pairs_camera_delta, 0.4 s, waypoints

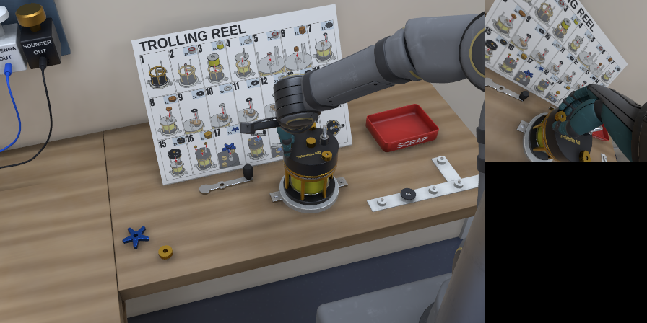R 83 -31 1013, 5 71 70, 6 -70 71, 22, tips 13 22 105, 21 56 105, 5 57 105. Base. Camera 1658, -6 -71 -70

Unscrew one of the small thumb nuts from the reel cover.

position x=+0 y=+0 z=+0 rotation rx=+3.7 ry=+42.9 rz=+41.6 grip=-1 thumb thumb_x=+0 thumb_y=+2 thumb_z=+0 index index_x=-1 index_y=-3 index_z=+0 middle middle_x=+0 middle_y=-3 middle_z=+0 | base forward=+0 left=+0 turn_left=+0.0
